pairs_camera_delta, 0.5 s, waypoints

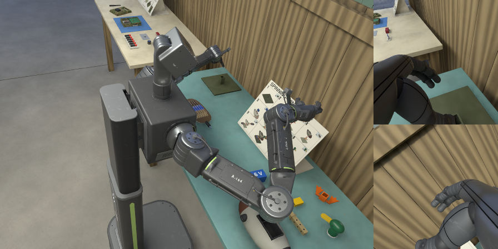R 453 -84 1094, 33 -42 84, 93 30 -22, 53, tips 13 6 105, 20 71 106, 5 72 105, -9 34 55, -18 33 50. L 212 -381 1814, 47 48 74, 39 64 -66, 50, tips 12 -7 104, 20 -70 105, 6 -70 105, -8 -34 55, -18 -33 50. Base. Camera 1888, 8 -74 -67

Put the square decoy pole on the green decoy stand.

R: position x=-10 y=+123 z=+38 rotation rx=-32.4 ry=-7.8 rz=-8.1 grip=-2 thumb thumb_x=+0 thumb_y=+1 thumb_z=+0 index index_x=+0 index_y=+0 index_z=+0 middle middle_x=+0 middle_y=-1 middle_z=+0 ring ring_x=+0 ring_y=+0 ring_z=+0 little little_x=+1 little_y=+0 little_z=-1 | L: position x=+0 y=+0 z=+0 grip=-1 thumb thumb_x=+0 thumb_y=+0 thumb_z=+0 index index_x=+0 index_y=+0 index_z=+0 middle middle_x=+0 middle_y=+0 middle_z=+0 ring ring_x=+0 ring_y=+0 ring_z=+0 little little_x=+0 little_y=+0 little_z=+0 | base forward=+0 left=+0 turn_left=+0.0
